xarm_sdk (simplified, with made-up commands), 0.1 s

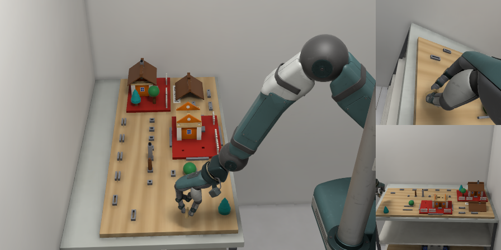R 213 515 97, -13 7 -99, 50 87 -1, 1, tips 15 34 125, 16 56 126, 6 44 70. Base. Camera -774 549 1118, 81 -3 -59, -4 -100 -1
arm.set_servo_cartesian([213.0, 515.3, 97.5, -179.6, -8.3, 150.0])
arm.set_gripper_position(12)
arm.move_thumb(15.5, 33.7, 124.8)
arm.move_index(16.4, 56.1, 126.0)
arm.move_middle(6.5, 43.9, 69.8)
base.move(0.0, 0.0, 0.0)

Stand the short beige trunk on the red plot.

arm.set_servo_cartesian([213.4, 515.1, 97.5, -179.6, -8.2, 149.9])
arm.set_gripper_position(0)
arm.move_thumb(15.6, 37.1, 124.0)
arm.move_index(17.0, 52.0, 124.8)
arm.move_middle(6.5, 43.9, 69.7)
base.move(13.4, 0.0, 0.0)
